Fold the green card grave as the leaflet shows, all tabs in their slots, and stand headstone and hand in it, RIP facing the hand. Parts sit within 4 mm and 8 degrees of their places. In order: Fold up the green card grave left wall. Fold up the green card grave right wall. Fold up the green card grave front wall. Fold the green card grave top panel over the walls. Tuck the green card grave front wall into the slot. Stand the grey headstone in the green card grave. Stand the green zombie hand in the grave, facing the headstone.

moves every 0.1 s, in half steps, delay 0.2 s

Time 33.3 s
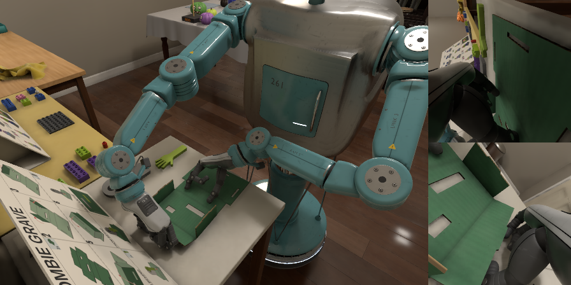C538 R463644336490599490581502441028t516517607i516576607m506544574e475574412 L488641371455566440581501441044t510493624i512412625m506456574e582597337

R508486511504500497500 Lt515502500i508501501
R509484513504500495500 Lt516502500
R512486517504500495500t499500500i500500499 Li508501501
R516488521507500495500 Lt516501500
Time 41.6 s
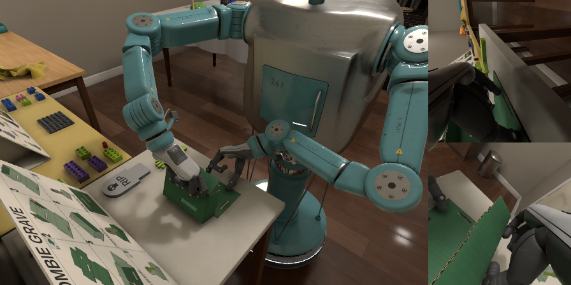C538 R483623360498600500576502435029t515517607i516577607m506544575e450552439 L501640382450566444576501435045t513494624i515412626m506456574e588600337

R525508530
R521510526t502500500 L505526498t510496500
R516510521 L504522500
R514510518i500501501 L503514499
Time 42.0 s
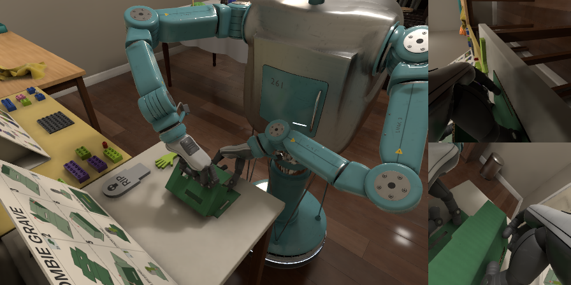C538 R489624367498600501576502435029t516517607i516577607m506544575e448549442 L501640382451566444576501435045t513494624i515412625m506456574e588600337

R511508514 L500506500t509496501
R508508511 L499500502
R507508508t499500500 L512498512505500494500i503504501
R507508508 L525500521509500491500t504497500
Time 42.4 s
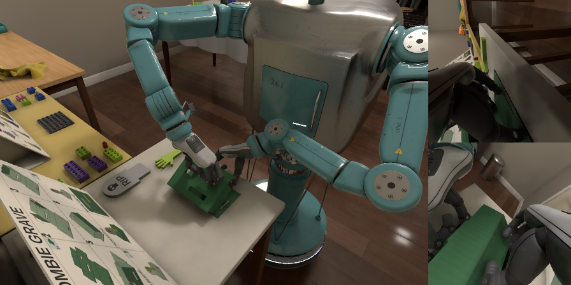C538 R492626370499600501576502435029t517517607i516577607m506544575e448549444 L501639382452567444576500435044t517493625i519413625m506456574e587599337

R507510508 L526506519510500489500i500502501
R506510510 L516510508509500491500t501500500
R507510508 L504508500t498502500i498498500
R505510507 Lt498503500i498498500
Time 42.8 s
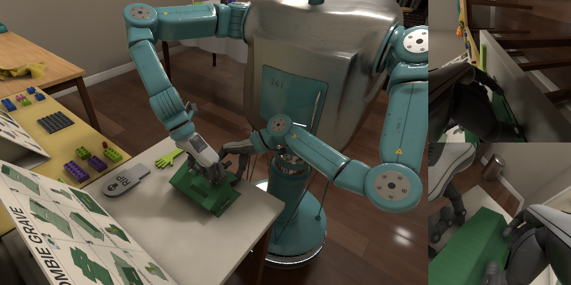C538 R493627372499600501576501435029t516517607i516577608m506544575e447549444 L505639385455573448576500435039t519490625i519415626m506456574e588599337

R505508504 L501508498501500498500t497504500i497497499
Lt498504499
Li498497499
Li498498499
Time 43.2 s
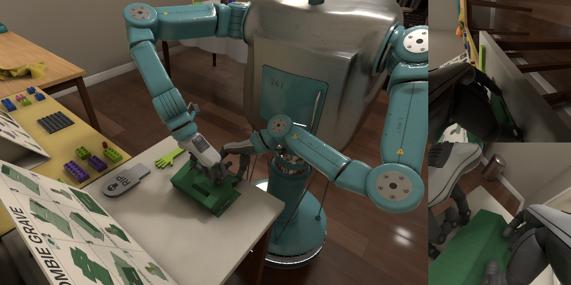C538 R494628373499600501576501435029t516517607i516577608m506544575e447549444 L505640385456574449576500435043t515493625i516413626m506456574e589599337

Lt500502500
Li499500500
L500500500501500498500i501501501
L507496504507500495500e495490493
R500504500i500500501 L515488510514500489500t501499500
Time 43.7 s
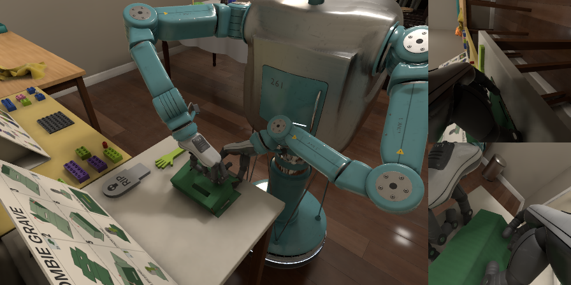C538 R494628373499600501576501435029t516517607i516577608m506544575e447549444 L505640385457574449576500435047t514495624i514412625m506456574e589599336

R502504501 L522482515512500490500
R501506503 L524478519
R503508504 L521478517
R505510507 L513478511
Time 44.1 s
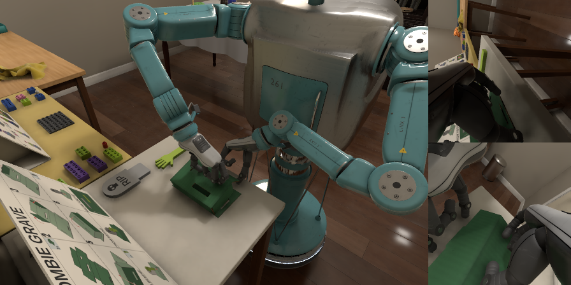C538 R494629373499600501576501435029t516517607i516577608m506544575e447549444 L510637388461580454576500435046t515495624i515412626m506456574e588597335

R505512507i499501500 L504482506
R505512507 L499486502
R505512507 L499490497
R505512507 L497492496
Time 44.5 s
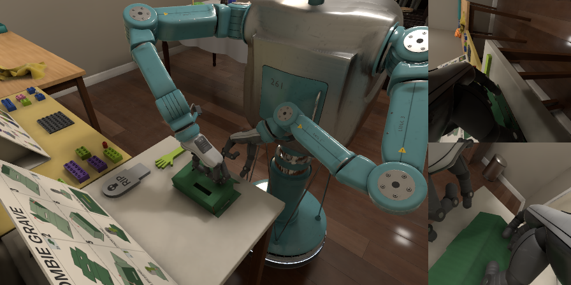C538 R496630375499600501576502435029t516517607i516577608m506544575e447549444 L511633390461580454576500435045t515495624i515413626m506456574e587597335

R505510504 L497494496
R503506504 L497496496
L495498496
L495500496
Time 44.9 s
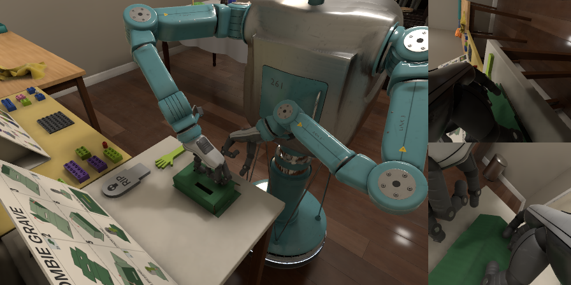C538 R496632375499600501576501435029t516517607i516577607m506544575e447549444 L511632389461580454576500435045t515495624i515413626m506456574e587596334

R498500499 L497502496
R496494494 L497502496
R485494481 L497502496
R476496472i500499500 L495502496
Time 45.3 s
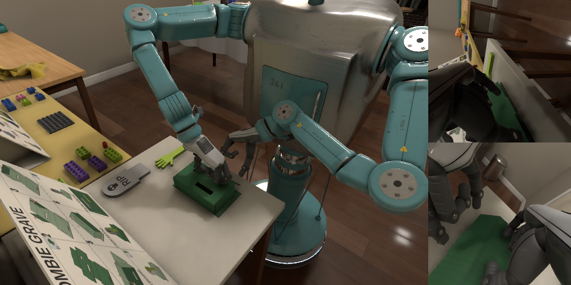C538 R496631375499600501576501435029t516517607i516578608m506544575e447549444 L510632388461580454576500435045t515495624i515413626m506456574e587596334

R480506477 L497504496
R490512488
R499512497 L500502500
hold
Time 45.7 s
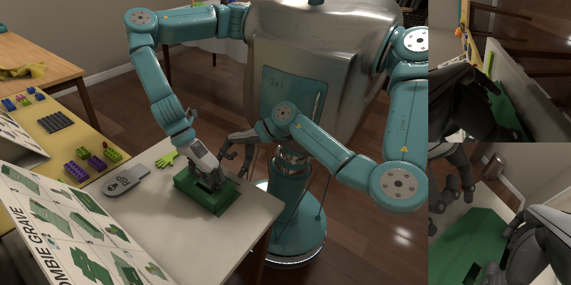C538 R493632371499600501576501435028t516517607i516576607m506544575e448552443 L510633388461580454576500435045t515495624i515413626m506456574e587596334

Ri500501501
hold
Ri500502501
L497502496
L490508488500498500500
Ri499502502 L486514484
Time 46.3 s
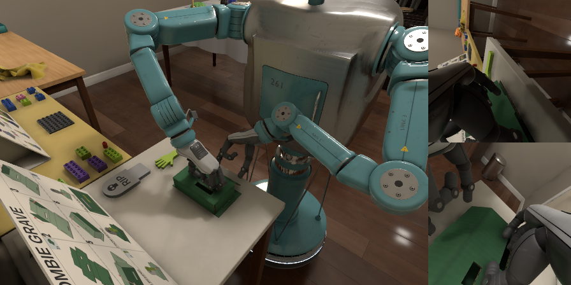C538 R493632371499600500576501435028t516517607i516576607m506544575e448552443 L510633388461580454576500435045t515495624i515413626m506456574e587596334

L486516484
L487514485
L489512486t500499501
Ri499503502 L489510486
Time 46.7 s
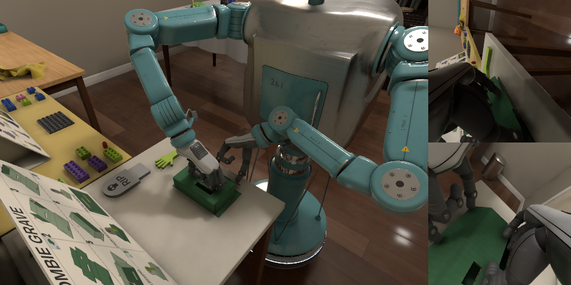C538 R493632371499600500576501435028t516517607i516576607m506544575e448552443 L507635385461580454576500436045t515495624i515413626m506456574e588596334

L489508486
L490506488
L492504489t499499500
Ri499503503
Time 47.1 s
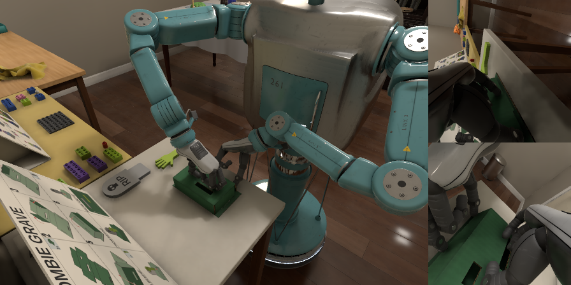C538 R493632371499600500576501435028t516517607i516576607m506544575e448552443 L505637382461580454577500436045t516494625i515413626m506456574e588595333

L496502494
Ri499504503
Lt498498499
R499508502i499504502 Li500500499
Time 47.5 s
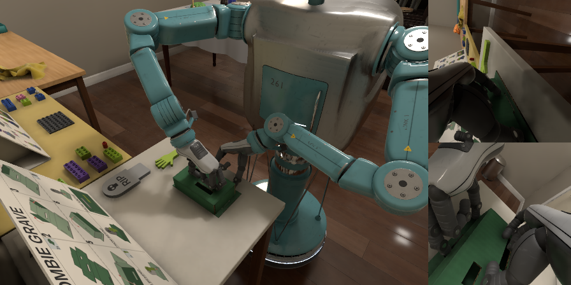C538 R493632371499600500576501435028t516517607i516576608m506544575e448552443 L504637381462580454577500436045t516494625i515412626m506456574e588595333

hold
R499510502
R499512502
R499516502 Lt497498500
R499520502i499504502 Li500500501
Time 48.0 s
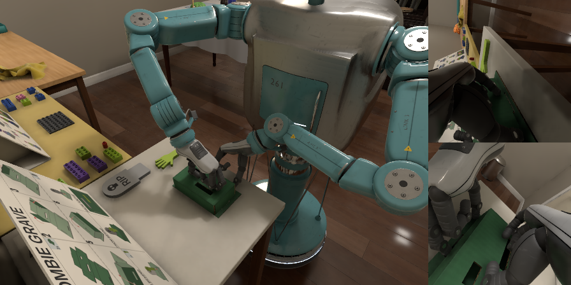C538 R493632371499600500576501435028t516517607i516577607m506544575e448552443 L504637381462580454577500436044t516494624i515412625m506456574e588595333

R499526502
R499532502 Lt497499500i499501501
R499534502i499505503
R497532501 L497502496t497500500
